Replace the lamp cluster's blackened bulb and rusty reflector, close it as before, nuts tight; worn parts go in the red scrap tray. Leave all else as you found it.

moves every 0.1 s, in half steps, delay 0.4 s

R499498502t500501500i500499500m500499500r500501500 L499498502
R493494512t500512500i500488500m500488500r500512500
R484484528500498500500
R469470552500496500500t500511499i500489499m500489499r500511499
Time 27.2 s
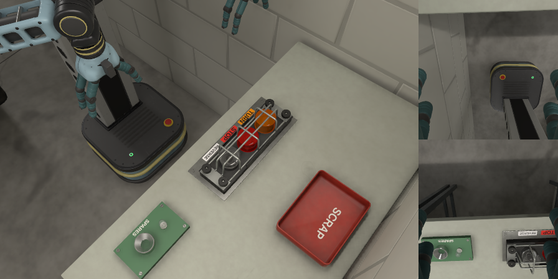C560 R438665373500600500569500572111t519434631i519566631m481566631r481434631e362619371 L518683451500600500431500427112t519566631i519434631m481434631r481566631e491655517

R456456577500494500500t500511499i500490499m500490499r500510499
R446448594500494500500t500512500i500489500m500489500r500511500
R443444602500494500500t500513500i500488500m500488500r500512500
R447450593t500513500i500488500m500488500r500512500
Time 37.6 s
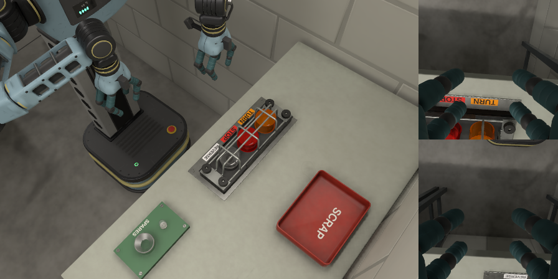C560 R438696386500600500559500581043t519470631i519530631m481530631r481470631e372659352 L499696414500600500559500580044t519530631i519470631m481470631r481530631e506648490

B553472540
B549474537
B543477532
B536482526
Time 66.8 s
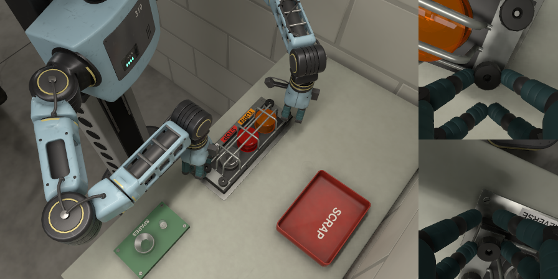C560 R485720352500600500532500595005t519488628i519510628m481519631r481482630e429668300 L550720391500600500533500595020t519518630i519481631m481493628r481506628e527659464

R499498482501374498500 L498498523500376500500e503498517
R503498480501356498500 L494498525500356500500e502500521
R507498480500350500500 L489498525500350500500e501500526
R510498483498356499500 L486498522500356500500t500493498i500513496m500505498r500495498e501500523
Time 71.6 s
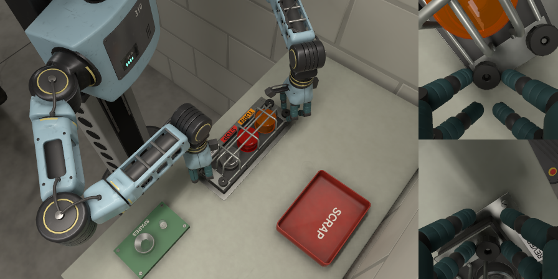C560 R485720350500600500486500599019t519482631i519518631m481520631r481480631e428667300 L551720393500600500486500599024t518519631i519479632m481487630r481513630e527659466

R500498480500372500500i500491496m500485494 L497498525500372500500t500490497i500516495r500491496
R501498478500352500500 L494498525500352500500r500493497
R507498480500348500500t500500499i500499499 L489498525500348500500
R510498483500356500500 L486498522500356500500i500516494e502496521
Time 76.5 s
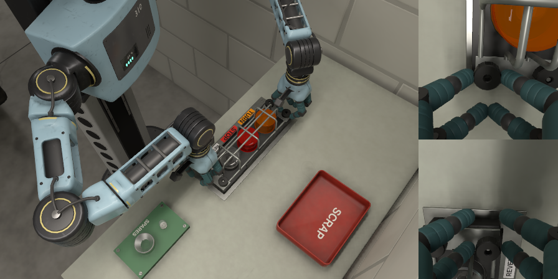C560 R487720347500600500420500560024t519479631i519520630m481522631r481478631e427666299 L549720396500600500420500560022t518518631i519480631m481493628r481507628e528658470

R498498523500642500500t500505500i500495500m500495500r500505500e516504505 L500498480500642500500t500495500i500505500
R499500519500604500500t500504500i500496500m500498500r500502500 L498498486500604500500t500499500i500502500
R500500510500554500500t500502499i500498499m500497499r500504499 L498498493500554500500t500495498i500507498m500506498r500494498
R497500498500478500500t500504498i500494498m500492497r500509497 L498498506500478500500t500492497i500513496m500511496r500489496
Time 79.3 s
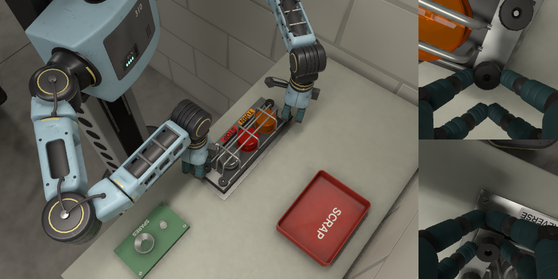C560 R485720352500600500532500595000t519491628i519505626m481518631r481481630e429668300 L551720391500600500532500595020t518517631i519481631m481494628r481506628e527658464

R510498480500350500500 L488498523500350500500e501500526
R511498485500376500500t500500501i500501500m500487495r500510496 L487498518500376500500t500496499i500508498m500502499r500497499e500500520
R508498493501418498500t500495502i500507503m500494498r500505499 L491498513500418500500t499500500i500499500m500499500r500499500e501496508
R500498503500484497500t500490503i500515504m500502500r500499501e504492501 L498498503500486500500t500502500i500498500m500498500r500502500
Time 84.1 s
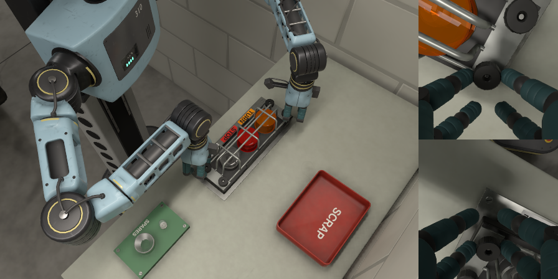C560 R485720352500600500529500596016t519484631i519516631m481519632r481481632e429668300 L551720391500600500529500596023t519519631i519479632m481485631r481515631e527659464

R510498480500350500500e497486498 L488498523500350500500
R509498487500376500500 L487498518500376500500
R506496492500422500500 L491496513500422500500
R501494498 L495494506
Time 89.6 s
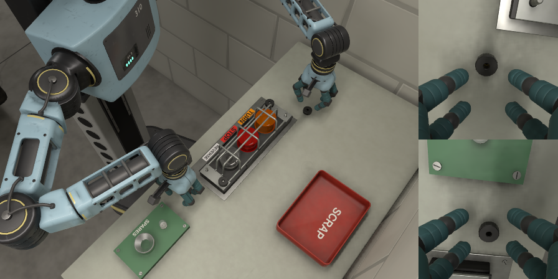C560 R474719334500600500418500557034t519474631i519525631m481526631r481474631e407662297 L565718404500600500418500557035t519526631i519474631m481475631r481525631e528659471

R590504519498528499500e591510515 L391506507500526503500i500498501r500503501e500500530
R568514515498522499500e573508516 L412514508500522503500
R547524510498516499500e548512513 L438524504500516503500
R524532505 L465534504
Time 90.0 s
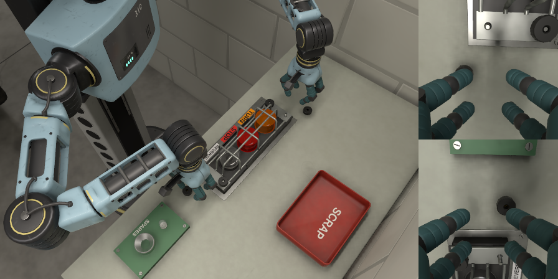C560 R484714336500600500425500566033t519476631i519525631m481525631r481475631e416662297 L553714404501600500425501566031t519524631i519477631m481478631r481523630e528656476

R510534503 L483536503
R502526501 L493528502
L496514502500500500500
L497504500
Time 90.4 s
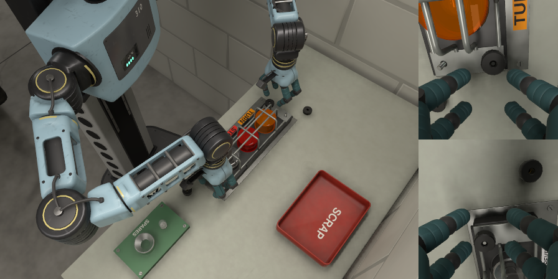C560 R496717338499600500433500574033t519475631i519525631m481525631r481475631e429664299 L540716405501600500433501574033t519525631i519476631m481475631r481525631e527656481

hold
hold
R499500502
Rt500505500i500490500m500490500r500510500 L499500502t500494500i500506500m500509501r500494500
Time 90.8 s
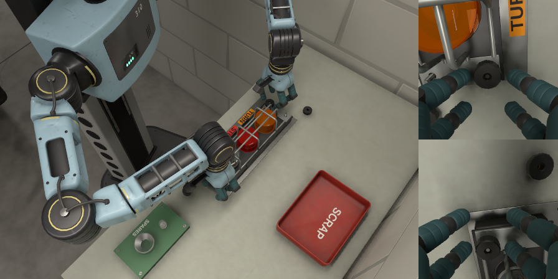C560 R497721338500600500434500575033t519475631i519525631m481525631r481475631e430666300 L539721405500600500434500575033t519525631i519476632m481475631r481525631e527659481

R499502502
R499500502501500498500t500505500i500495500m500495500r500504500 L499500502t500494499i500506499m500505500r500494499
R497500500t500505500i500496500m500501500r500499500 Lt500495500i500501500m500504500r500494500
R501500498500474500500t500505500i500498500 L495500504500474500500t500496499i500507498m500506498r500494499
R508500493500426500500t500503499i500493498m500491498r500509498 L490500507500426500500t500489496i500518493m500517493r500485494
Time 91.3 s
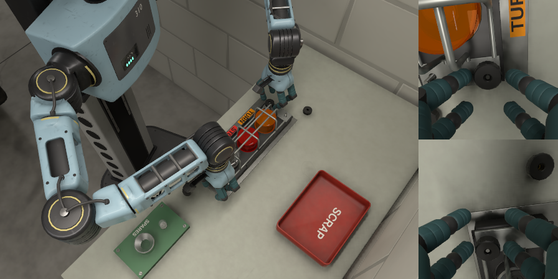C560 R497721338500600500434500575026t519478631i519521631m481521631r481479631e430666300 L539721405500600500434500575027t519522632i519478632m481479631r481523631e527659481

R516500492500382500500t500508496i500484493m500481493r500519493 L483500510500382500500t500483492i500528487m500525487r500477488e499500504
R520498493500356500500t500513493i500476488m500472487r500528487 L478500509500358500500t500482491i500529486m500522488r500479488e499498504
R524498498498350499500t500513494i500479489m500472486r500530486 L475498507500350500500t500481492m500515492r500485492e499500504
R522498504498350499500t500508496i500488493r500529486 L474498501500350500500t500480492i500529486m500515492r500484492e500504500
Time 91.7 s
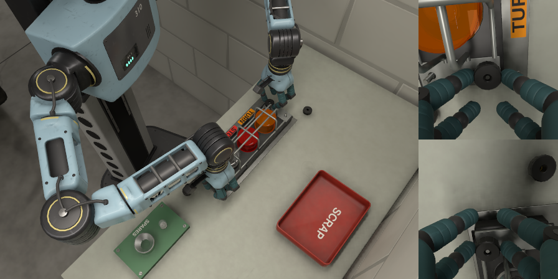C560 R497721338500600500429500570015t519484631i519516631m481520631r481479631e430666300 L538721405500600500429500570022t518518631i519480631m481486630r481515631e527659481

R520498507501374498500t500506498i500491495m500476488r500526488 L478498499500374500500t500490496i500515494m500508496r500492496e501502496
R511498508500418500500t500497501i500503501m500487495r500515495 L486498499500418500500t500501500i500501500m500500499r500500499
R499498504500484500500t500489503i500517505m500500499r500501499 L497498500500484500500t500502500i500498500m500498500r500502500
R486498502500558500500t500486503i500521505m500505500r500496500 L508498503500558500500t500504500i500496500m500496500r500504500
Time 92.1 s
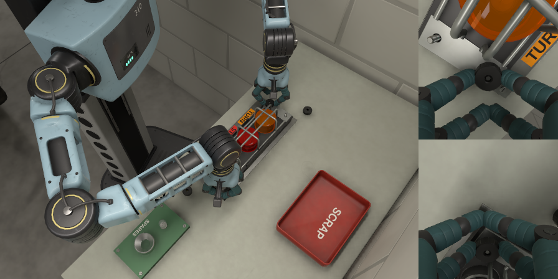C560 R500721336500600500400500500000t519491627i519502625m481517631r481481631e432665301 L535721407500600500400500500019t518517630i519482631m481496626r481507627e527659483

R477498501500612500500m500505500 L516498505500612500500
R474498501500642500500t500495501m500505500r500497500 L520500503500642500500i500498500r500502500
R476500505500650500500t500503501i500498501m500496500r500499500e484500495 L521500498500650500500t500496500i500505500m500492504r500505504e503496492
R477500508500650500500t500503500i500497500m500496500 L520500493500650500500t500496500i500505500r500504504e502492487
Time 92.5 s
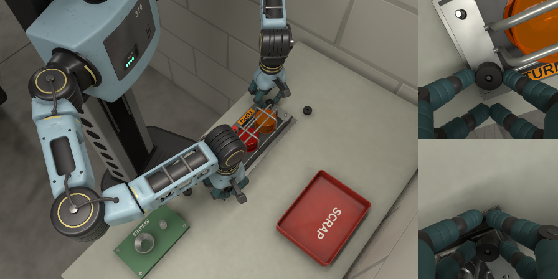C560 R502721336500600500408500461009t519484629i519510628m481518631r481480631e435665301 L533721406500600500408500461024t518520631i519480631m481494627r481509627e527659483

R482500511500626500500t500504500i500496500 L516498492500626500500i500505500
R487500508500582500500t500505500i500496500m500496500 L509498494500582500500i500505499m500501501r500499500
R498498503500516500500i500496500m500501500 L500498500500516500500t500491497i500516494m500513495r500487495
R508498496500442500500t500501499i500498499m500497499r500504499 L491500508500442500500t500484494i500526488m500523489r500477489
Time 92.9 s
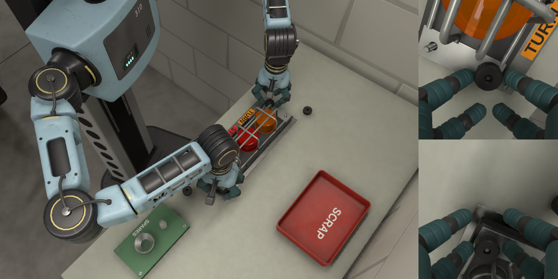C560 R499721337500600500407500536025t519479631i519521631m481521631r481477631e431666300 L537721406500600500407500536024t518520631i519480631m481489628r481513629e527659482

R516498492500388500500t500505497i500490496m500487495r500513496e516490505 L482500511500388500500t500482492i500528485m500523487r500477487
R520498493500358500500t500511494i500481491m500477490r500522491 L477498511500358500500t500481493i500529486m500518490r500482490
R522498497498350499500t500515493i500477488m500472486r500526488 L475498507500350500500
R522498501498350499500t500510495i500484491 L474498501500350500500t501482493e500498500
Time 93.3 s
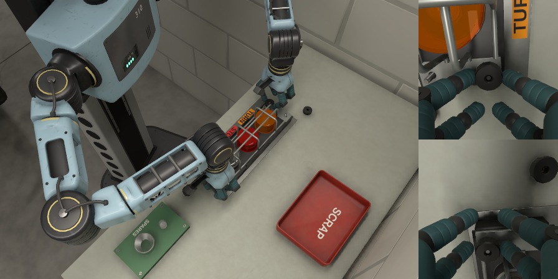C560 R497721338500600500428500570016t519484631i519516631m481520631r481477631e430666300 L538721405500600500428500570020t518519630i519482631m481492628r481509628e527658481

R518498503498374499500t500505498i500491495m500475488r500523490 L478498499500374500500t500491497i500515495m500509496r500491496e500498500
R511498505500418500500t500497501i500503501m500487495r500513496 L486498499500416500500t500500499i500500499m500499500r500500499
R500498503500484500500t500488504i500516505m500500499r500501500 L496498502500484500500t500502500i500498500m500498500r500502500
R488498499500558500500t500486504i500520506m500505501r500496501 L506498505500558500500t500504500i500496500m500496500r500504500
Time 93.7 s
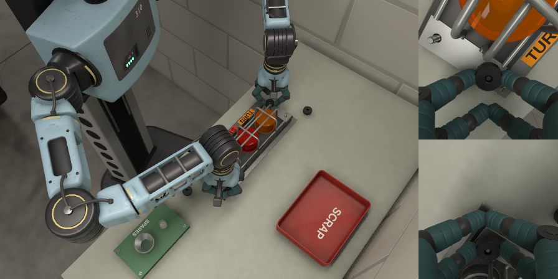C560 R500721336500600500400500500000t519492626i519503625m481517630r481482630e432665300 L535721406500600500400500500019t518518630i519483631m481495627r481506627e527659482

R480498497500612500500t500489503m500505501 L516500505500614500500
R474498501500642500500i500509502m500504501r500497501 L520500503500642500500r500502500e501496496
R474500505500650500500t500503501i500497501m500501501r500499501 L522500497500650500500t501497501i500505500m500493504r500506504e502492491
R476500509500650500500i500496500m500499500 L520498493500650500500
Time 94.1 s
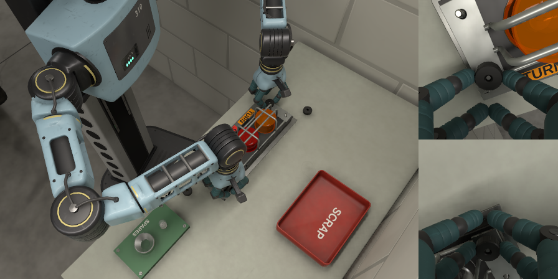C560 R502721337500600500408500461009t519485629i519511628m481519630r481480630e435665301 L533721406500600500408500461024t518520630i519480631m481493628r481508628e527659482

R481500509500626500500t500505500i500495500m500499500 L516498492500626500500t500496501i500505500m500495503r500504503
R487498508500584500500t500501499i500499499m500497499r500503499 L509498494500582500500i500499500
R498498503500516500500t500506498i500491497m500489497r500511497 L500498500500516500500t500493497i500512496m500510496r500489496
R507498498500442500500t500503500i500497500m500495500r500506500 L491500508498442499500t500486494i500522490m500520490r500479490
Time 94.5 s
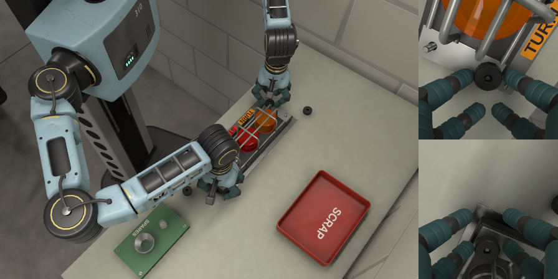C560 R499721337500600500407500536025t519479631i519520631m481522632r481477631e432665300 L537721406500600500407500536025t518521631i519480631m481488629r481513630e527659482

R515498493500386500500t500500501i500500501m500499500r500501500 L485500511498386499500t500484493i500527488m500523488r500477488e499500512
R520498493500356500500t500504498i500492497m500488496r500512496e515494503 L477498511498358499500t500486494i500524489m500515492r500485492
R522500497500348500500t500512494i500481491m500477490r500523490e521490505 L475498507500350500500t500485494i500525489
R523498502498350499500t500515493i500477488m500473487r500527487 L474498501500350500500m500514493
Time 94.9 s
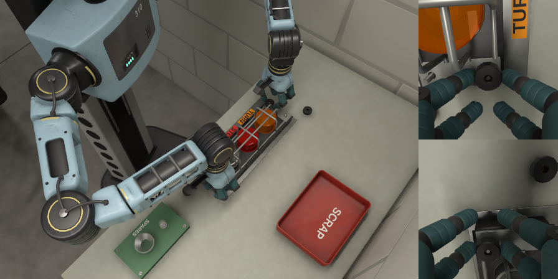C560 R497721338500600500428500570014t519484630i519514630m481519631r481481631e430666300 L538721405500600501428500570021t519518631i519481631m481490630r481510630e527658481

R516498505498376499500t500509496i500486492m500477489r500524489 L478498499500374500500t500492498i500513496m500507497r500493497
R511498505498418499500t500498501i500501500m500488495r500513495 L486498499500416500500t501500500i500499500m500500499r500499500
R500498503500484500500t500488503i500515504m500500499r500501499 L496498502500484500500t500502500i500498500m500498500r500502500
R488498499500558500500t500485504i500520506m500505501r500496501 L506498505500558500500t500504500i500496500m500496500r500504500
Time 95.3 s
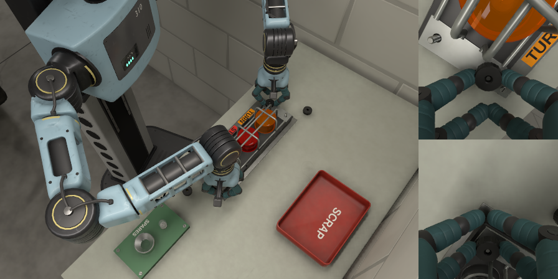C560 R500721336500600500400500499000t519492627i519504626m481517631r481482631e432665300 L535721406500600500400500500019t518518630i519482631m481494627r481505628e527658482

R478498499501614498500i500517505m500505501 L516498505500614500500t500504500r500504500
R474498501500642500500t500495501i500509502m500505500r500497500 L520500503499642502500e501498496
R475498504500650500500t500505500i500496500m500501500r500501500 L521500498499650502500t500495500i500506500m500494503r500506503e502494491
R477500508500650500500t500505500i500495500r500501500 L520500493500650500500t500495500i500506500e502492487
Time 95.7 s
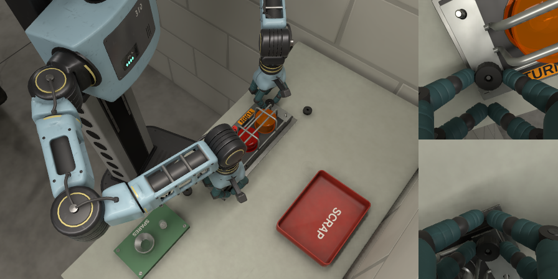C560 R502721337500600500408500461008t519485629i519510628m481519631r481480631e435665301 L533721406500600500408500461024t519520631i519480631m481492628r481507628e527659482

R480500510500626500500t500505500i500495500m500500501r500501500e494498498 L518498493500626500500t500495500i500506500
R487500508500582500500i500497499m500496499r500504499e500496500 L509498494500582500500t500498499i500506498m500501500r500498499
R496498502500514500500t500508497i500488496m500486496r500514496e500496500 L500498500500516500500t500490496i500516493m500513495r500486494
R508498496500442500500t500502500i500499500m500494500r500505500 L490498507498442499500t500483493i500526487m500523488r500476488
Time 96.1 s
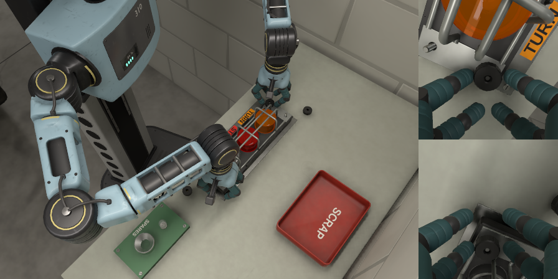C560 R499721337500600500407500536023t519480631i519519631m481523631r481478631e431665300 L537721406500600500407500536024t519520631i519480632m481488629r481512630e527659482

R515498493500388500500t500501500i500499500m500498500r500502500 L482498511498388499500t500482492i500529485m500523487r500477487
R519498494500358500500t500505498i500492497m500487496r500513495 L477498511500358500500t500481492m500519490r500482490
R521500498500350500500t500513494i500481491m500477490r500523490 L475498507500350500500i500529485m500518490
R520498503500350500500t500513494i500481490m500476489r500524489 L474498501500350500500
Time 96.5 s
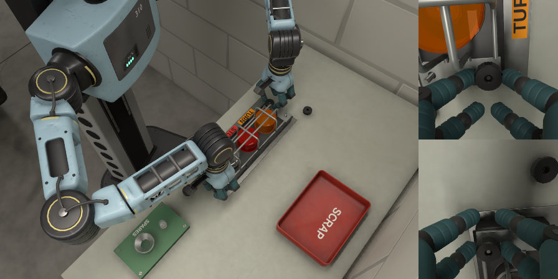C560 R497721337500600500428500569009t519487630i519512629m481519630r481481631e430665300 L538721405500600500428500570020t519518631i519482631m481492628r481507628e527658481

R516498505500376500500t500506498i500490495m500480491r500521491 L478498499500376500500e501500496
R509498504498422499500t500492504i500511505m500497501r500504501e515494503 L486498499500422500500e499498494
R503498502498464499500i500512505 L493498500500464500500
Rr500506500
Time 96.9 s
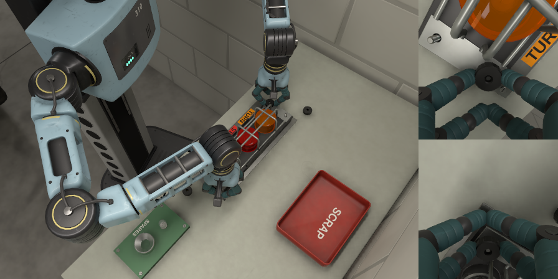C560 R500721336500600500400500500000t519493628i519504627m481517631r481482631e432665300 L535721406500600500400500500019t519518630i519483631m481494627r481505627e527659483

Ri500505502m500495500
Ri500502500m500494499r500508498
R496502502500500500500t500494500i500506500m500499499r500503498 Lt500487495i500522490m500513493r500487493
R499502502500496500500t500493500i500507500m500502498r500500498 L499498502500496500500t500495499i500508498m500505498r500495498
